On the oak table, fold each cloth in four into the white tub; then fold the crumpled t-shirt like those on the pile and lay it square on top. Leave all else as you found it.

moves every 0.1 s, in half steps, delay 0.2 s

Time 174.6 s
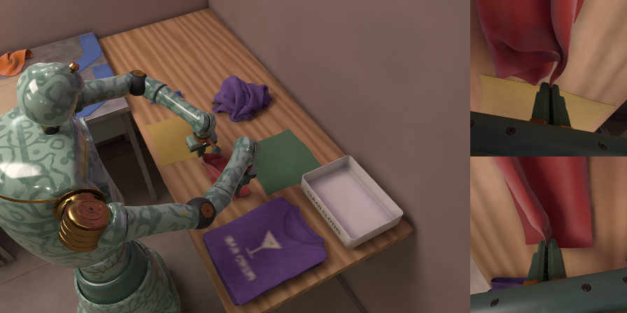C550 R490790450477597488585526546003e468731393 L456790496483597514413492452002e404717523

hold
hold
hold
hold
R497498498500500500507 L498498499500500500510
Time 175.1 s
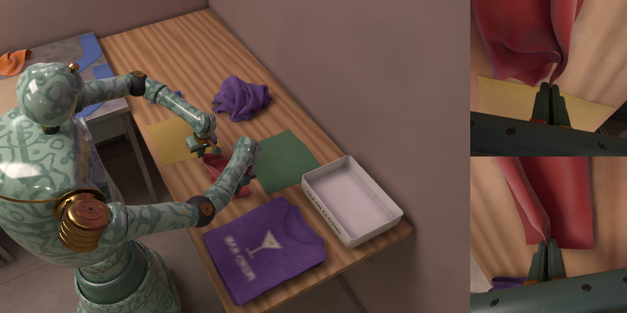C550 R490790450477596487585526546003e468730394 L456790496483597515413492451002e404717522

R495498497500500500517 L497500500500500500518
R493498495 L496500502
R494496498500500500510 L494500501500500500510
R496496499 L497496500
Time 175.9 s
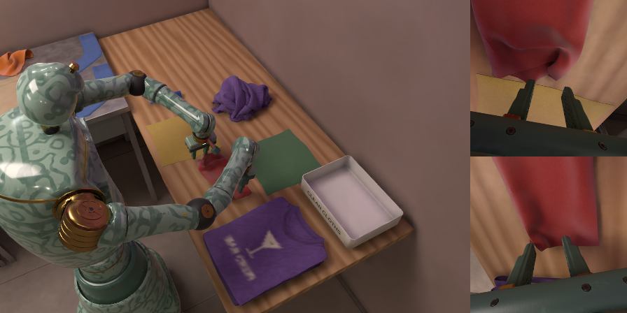C550 R488789449477597487585526546040e468731392 L455790496483597515413492451040e403717523

R500492497501500498500 L499492502
R501478491505500493500 L495476507496500495500
R503462485506500487500 L495460511492500490500
R504452483508500486500 L492452514491502489500
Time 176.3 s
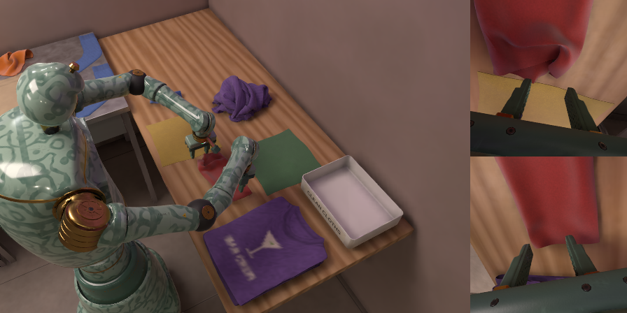C550 R488788449478597488585525546050e468731391 L455788497483597514413492451050e403717524

R504452483508500486500 L492450514491502489500
R507452483508500486500 L494452515488500489500
R505452482509500484500 L495452514488500489500
R505452482509500484500 L494450515491500489500
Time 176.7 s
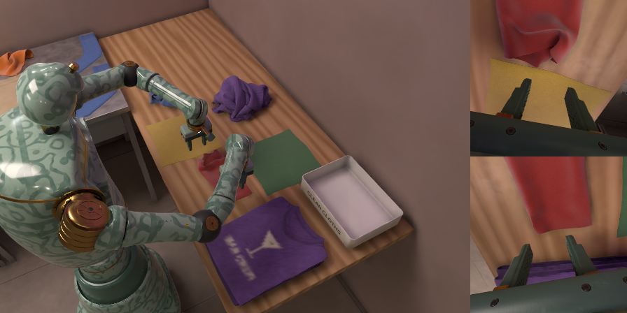C550 R489778445489599494587513547050e472730382 L453778500492599508412496452050e397712531

R504456483508500486500 L492454514492500490500
R504470488 L496470509495500494500
hold
hold
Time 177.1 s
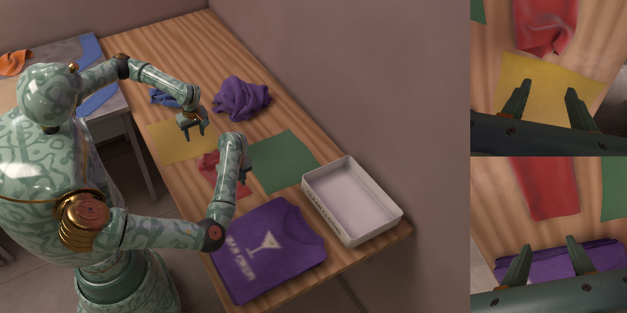C550 R491769442500600500588500547050e476727373 L452769503500600501412500452050e390708536

R500500500500500500500
hold
R497500500 L500500497500500500497
R490514503 L501514488
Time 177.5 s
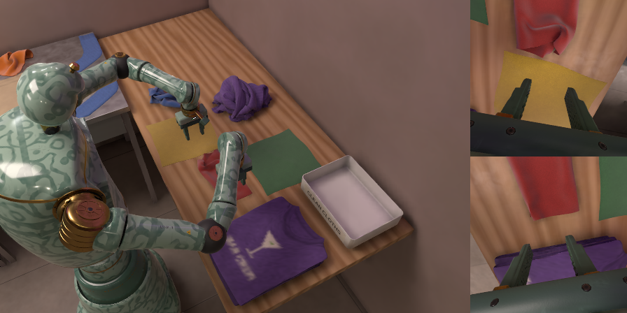C550 R491768442500600500588500547050e476727372 L452769503500600501412500453050e389708537

R483528507500500500497 L502528477500500500496
R477534508e483530507 L502534470
R477534508 L502534470
R477536508 L502534470
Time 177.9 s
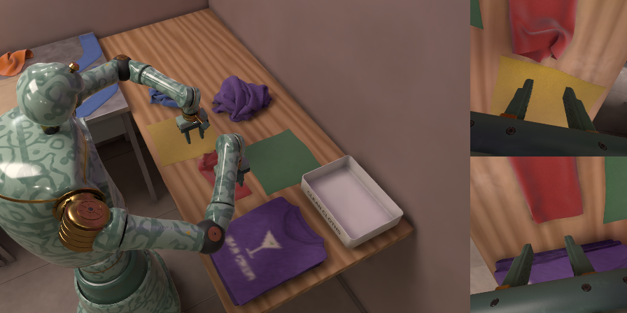C550 R489772443500600500588500547047e475729373 L453772500499600501412500453045e390710536

R477536508500500500497 L502534470498500499495
R477534508 L502534470
R478534507 L501534474501500498500
R488530504 L501530481
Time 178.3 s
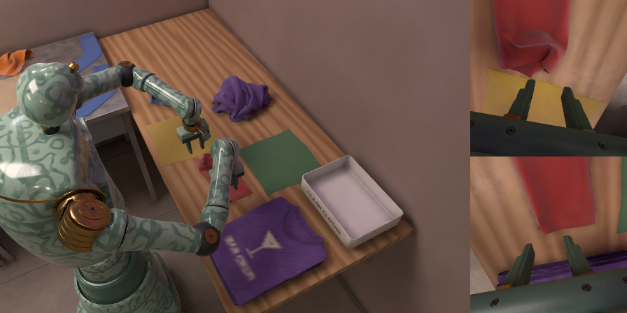C550 R484780445500600500588501547044e472734374 L453780494500600500412500453040e393714533

R496526499 L500524493
R498524499 L498522499
R498526499 L498522499
R500526500 L500522500
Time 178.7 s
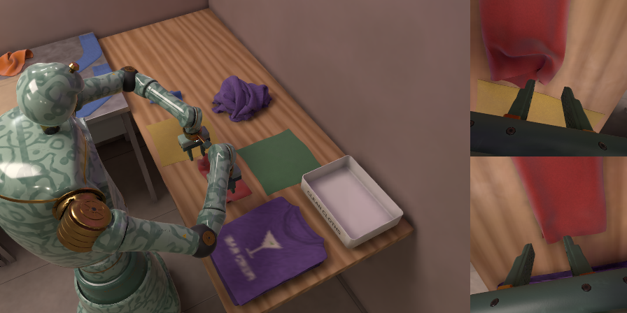C550 R482786445500600500588500547044e469738375 L454786491500600501412500453040e394718530

R500524500 L500524500
R500524500 L500524500
R500522500 L498520499
R498514499 L497512500
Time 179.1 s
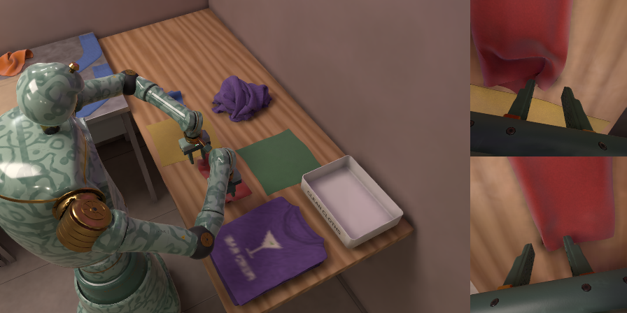C550 R482792445499600500588501547044e467740375 L454791491500600501412500453040e394721529

hold
hold
hold
R502502501500500500486 L500500500500500500488
R503504502
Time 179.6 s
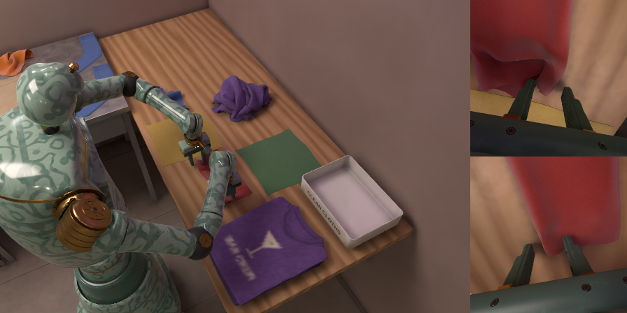C550 R481794445500600500588500547044e466742375 L453794491500600501412500453040e394723529

hold
hold
hold
hold
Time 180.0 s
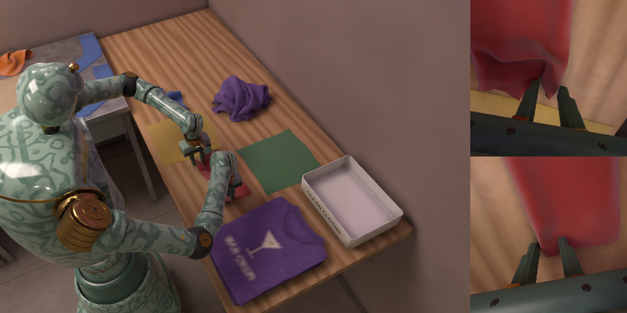C550 R482795446499600500588500547030e466742375 L453794491500600501412500453028e394723528

hold
R498500499500500500490 L500500500500500500491
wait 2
R500498500
L498498499
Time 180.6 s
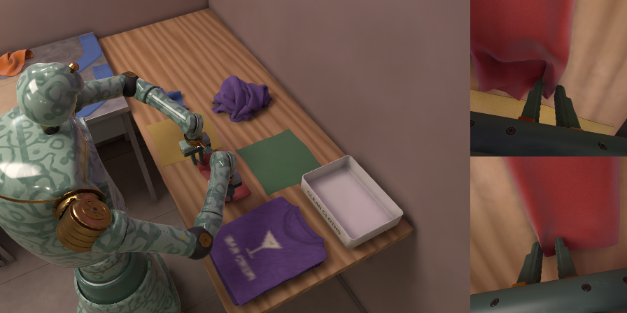C550 R482795446499600500588500547020e466742375 L454794491500600501412500453019e394723528

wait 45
R500500500500500500490 L500500500500500500491
hold
hold
R498498499 L498498499500500500497
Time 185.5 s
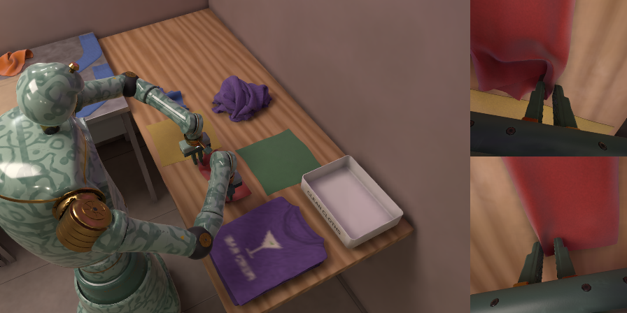C550 R482795446499600500588501547010e466742375 L454794491500600501412500453010e394723528

hold
L500498500500500500506
hold
hold
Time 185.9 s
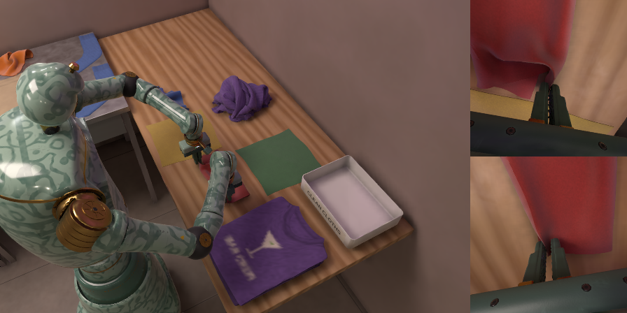C550 R482795446499600500588500547010e466742375 L453794491500600501412500453004e394723528

R500500500500500500495 L498500499500500500495
R500500500500500500495 L498500499500500500495
hold
hold
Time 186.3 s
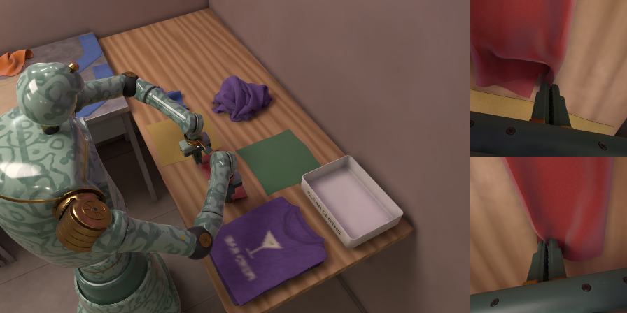C550 R482795446499600500588501547003e466742375 L454794491500600501412500453003e394723528

hold
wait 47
R502476501502500497500 L505476503502500497500
R508452503503500492500 L510452507503500495500
R509442504503500492500 L511442508503500492500
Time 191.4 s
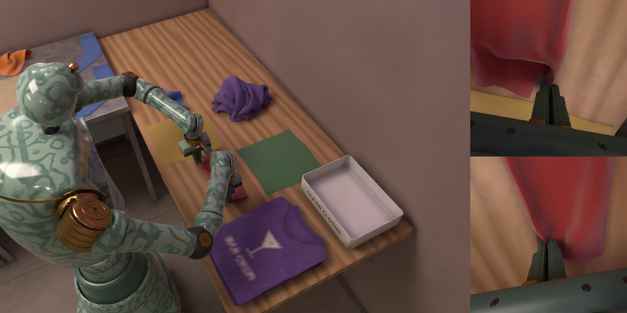C550 R482795446500600500588500547003e466742375 L454794491500600501412500453003e394723528

R509442504503500492500 L513444506503500492500
R508444506505500493500e513482502 L511444508505500493500
R508442506505500493500 L511442508505500493500
R503438502505500489500 L507436505511502491500
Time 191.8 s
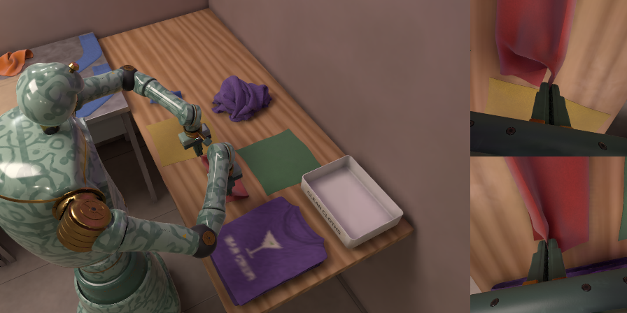C550 R484784446505600502588495547003e469738374 L456783492505600503412506453003e394717531

R498434499509500484500 L500432503517502490500
R497432498510500482500 L498430503520502489500
R494432498510500482500 L497430500521502488500
R497434498508500481500 L497430500521500488500
